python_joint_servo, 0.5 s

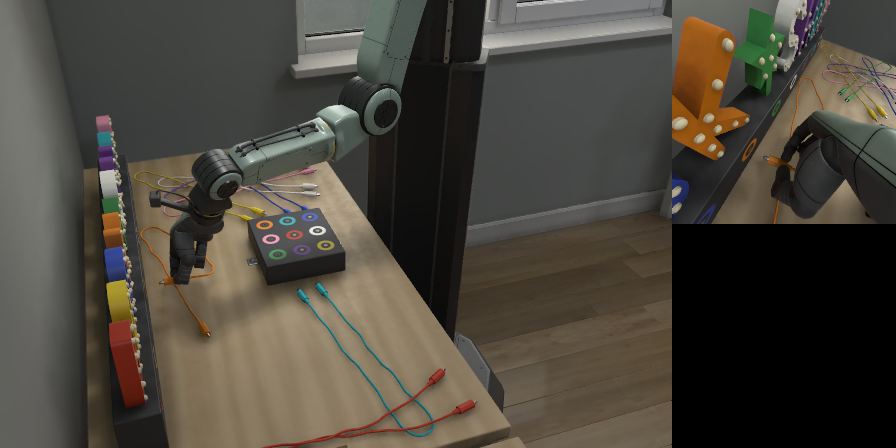R joints 38 11 78 -21 -80 116, 460 -379 51, 45 -6 -89, -75 -56 -34, 0, tips 23 42 128, 26 67 130, 8 55 75, -14 52 67. Torso joints 790. Base. Camera 1377 190 840, -81 -22 -53, -26 97 -1
arm.servo_j([0.663, 0.197, 1.363, -0.373, -1.400, 2.028])
arm.gripper.move(0.000)
arm.move_thumb(0.023, 0.042, 0.128)
arm.move_index(0.026, 0.067, 0.130)
arm.move_middle(0.008, 0.055, 0.075)
arm.move_ring(-0.014, 0.052, 0.067)
torso.move(0.790)
base.move(0.000, 0.000, 0.000)

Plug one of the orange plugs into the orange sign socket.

arm.servo_j([0.668, 0.284, 1.237, -0.374, -1.415, 2.119])
arm.move_thumb(0.025, 0.052, 0.124)
arm.move_index(0.026, 0.059, 0.127)
arm.move_middle(0.008, 0.055, 0.074)
arm.move_ring(-0.014, 0.052, 0.066)
